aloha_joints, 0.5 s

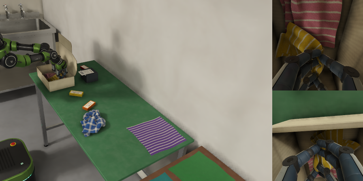R joints -19 11 72 -13 -41 -152, 584 -49 76, 5 12 -99, -100 1 -5, 0, tips 0 -3 144, 12 6 145, -12 4 147. L joints -22 12 70 -15 -41 -149, 585 27 77, 5 -11 -99, 100 -1 5, 0, tips 0 12 143, 12 -1 145, -12 0 146. Torso joints 842. Base. Camera -64 -1761 1071, 55 65 -52, 80 -60 9
[-0.379, 0.217, 1.227, -0.258, -0.716, -2.599, 0.00, 0.000, 0.012, 0.143, 0.012, -0.001, 0.145, -0.012, 0.000, 0.146, -0.336, 0.191, 1.261, -0.224, -0.717, -2.647, 0.00, 0.000, -0.003, 0.144, 0.012, 0.006, 0.145, -0.012, 0.004, 0.147, 0.842, 0.000, 0.000, 0.000]

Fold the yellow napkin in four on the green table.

[-0.383, 0.127, 1.531, -0.193, -0.954, -2.668, 0.00, 0.000, -0.012, 0.130, 0.012, 0.017, 0.134, -0.012, 0.022, 0.133, -0.367, 0.118, 1.548, -0.197, -0.968, -2.674, 0.00, 0.000, 0.023, 0.127, 0.012, -0.013, 0.135, -0.012, -0.019, 0.133, 0.842, 0.000, 0.000, 0.000]
